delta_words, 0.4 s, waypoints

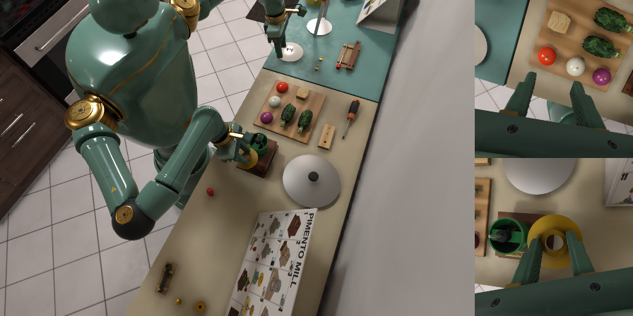R -13 739 365, 45 89 -4, -14 3 -99, 33. L 128 702 787, 22 97 -7, -31 0 -95, 46. Base. Camera 940, -5 90 43, 100 5 0

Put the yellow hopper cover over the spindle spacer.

R right 38 up 5 away 84 tipnear 2 ccw 12 tipright 4 close 10 L right 0 tipaway 0 B500500500
